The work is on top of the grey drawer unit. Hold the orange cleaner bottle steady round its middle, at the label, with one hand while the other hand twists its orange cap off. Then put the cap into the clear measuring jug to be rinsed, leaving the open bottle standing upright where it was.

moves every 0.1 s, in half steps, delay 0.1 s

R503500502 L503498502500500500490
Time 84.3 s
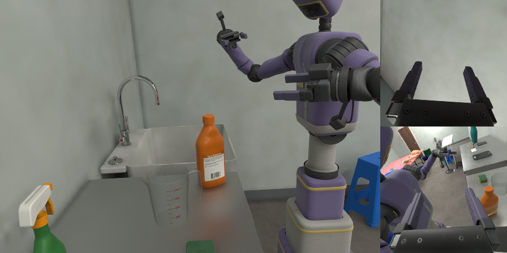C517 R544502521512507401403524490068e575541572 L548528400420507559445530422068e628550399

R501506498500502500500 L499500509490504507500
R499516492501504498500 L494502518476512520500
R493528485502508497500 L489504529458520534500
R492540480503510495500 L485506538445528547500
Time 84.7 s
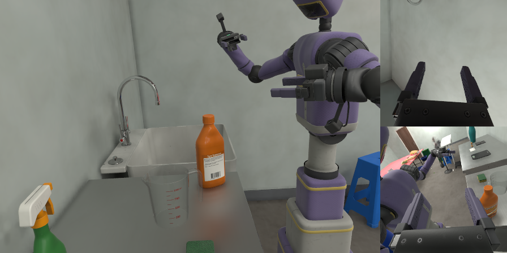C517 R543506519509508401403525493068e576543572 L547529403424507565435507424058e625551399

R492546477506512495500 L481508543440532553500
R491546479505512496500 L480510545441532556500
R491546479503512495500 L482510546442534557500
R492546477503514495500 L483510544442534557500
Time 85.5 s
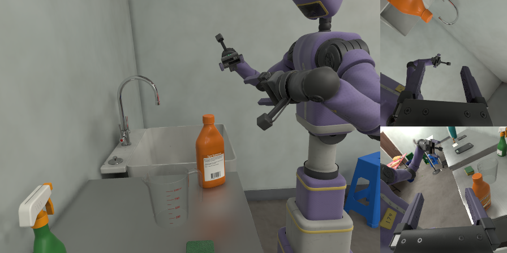C517 R538527508491514401406531513068e585553571 L537534422455522586457410500058e605551397

R495546479503514500500 L484512540449538562500
R494546481503514500500 L484512540450540563500
R494548481502514501500 L484512540452542564500
R496548482502512501500 L482514539454544565500
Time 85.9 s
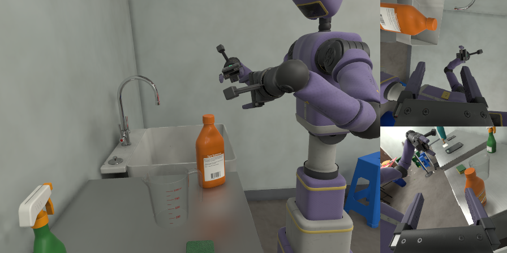C517 R536536504482515403408531522068e588557570 L533537430466535587502407538058e598549397

R496546482502514501500 L482514539456544565500
R496546482500514503500 L482512539456546565500
R497548483502514504500 L483510537458550563500
R498548482502514504500 L483510537460552563500
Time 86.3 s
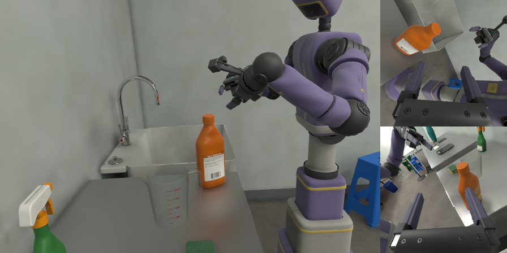C517 R534549499470516406410529533068e595563567 L528540439477552582565445553058e585547400

R498546482502514504500 L483512537463556559500
R499548484501514506500 L482512536464558558500
R499548484501514506500 L482510536465560556500
R499548484501516506500 L483510537466562554500e459474520
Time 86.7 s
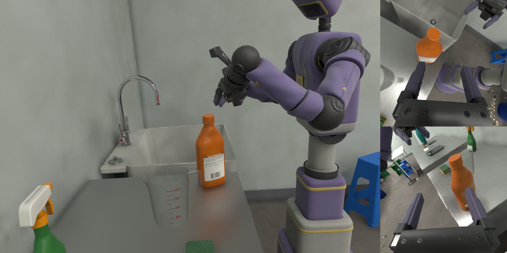C517 R533559494459515410413525543068e600567563 L523543447487566574597494523058e574545406

R500548486503516507500 L484510536468564551500e462466515
R502548484503516507500 L487510532468566548500e462468519
R502548484501516508500 L487510532468568546500e462466522
R500548486503516510500 L485510531468568541500e462468529
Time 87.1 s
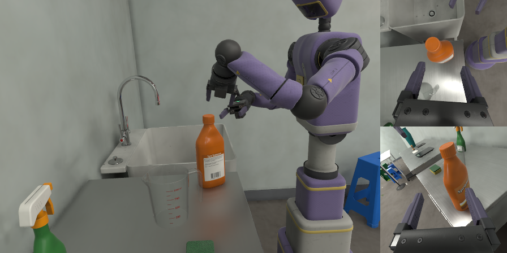C517 R533569491449514415418520553068e605571559 L519546454493578562594526477058e569540408

R502548487504516508500 L486510530469570537500e465468532
R503548485504516508500 L489510529470570532500e465462532
R503548485506518509500 L489510526469570530500e470462532
R503548485506518509500e521514461 L490508525469570527500e469458537
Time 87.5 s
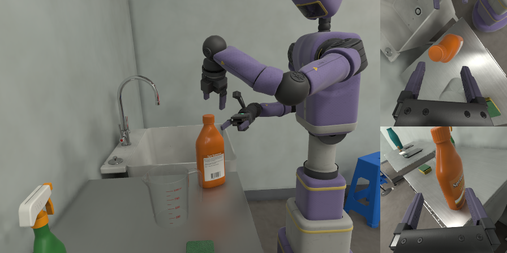C517 R532581487436512424425512565068e612576550 L515549461500592540551534421058e559530416

R503548485504518508500 L491508523468570521500e470458542
R503548485504518508500 L492510521466568517500e476462544
R502544487506518509500e498506482 L493508520468564514500e479468544
R501542491507516507500e509510463 L494506518473556510500e484470540
